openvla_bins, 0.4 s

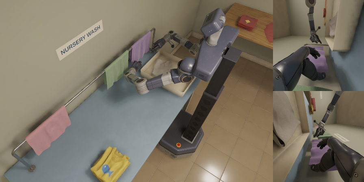R 162 -410 1951, -82 39 42, -21 48 -85, 69, tips 15 5 125, 24 89 126, 6 88 126, -10 40 66, -21 39 60. L -13 -233 1821, -25 -30 92, -82 58 -4, 62, tips 15 -8 125, 24 -85 125, 6 -85 126, -10 -40 66, -22 -39 60. Base. Camera 2218, 3 -61 -79

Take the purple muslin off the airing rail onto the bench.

99 130 141 129 127 127 183 128 128 128 128 128 128 128 128 128 128 128 128 128 128 128 112 113 155 129 128 132 166 128 128 128 128 128 128 128 128 128 128 128 128 128 128 128 128 128 128
